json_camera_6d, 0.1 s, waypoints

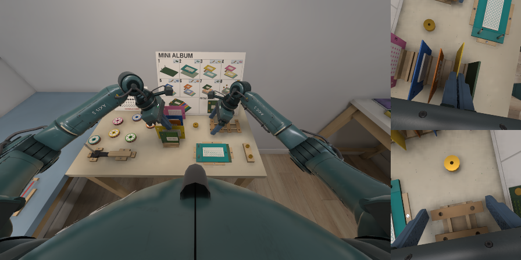R 84 -29 636, -41 59 70, 0 -77 64, 98. L -110 -16 536, 40 59 70, 0 77 -64, 1. Base. Head 0 50. Camera 1294, 0 -64 -77
{"right": {"position": [0.084, -0.029, 0.636], "rotation": [-0.911, -0.264, -0.316, -0.001, -0.765, 0.644], "gripper": 0.098}, "left": {"position": [-0.110, -0.016, 0.536], "rotation": [0.917, -0.256, -0.307, 0.000, 0.768, -0.641], "gripper": 0.001}, "base": [0.000, 0.000, 0.000], "head": [-0.001, 0.871]}

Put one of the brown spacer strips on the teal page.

{"right": {"position": [0.084, -0.030, 0.636], "rotation": [-0.911, -0.265, -0.315, 0.000, -0.765, 0.644], "gripper": 0.082}, "left": {"position": [-0.110, -0.016, 0.535], "rotation": [0.917, -0.259, -0.303, 0.003, 0.764, -0.646], "gripper": 0.000}, "base": [0.000, 0.000, 0.000], "head": [0.002, 0.870]}
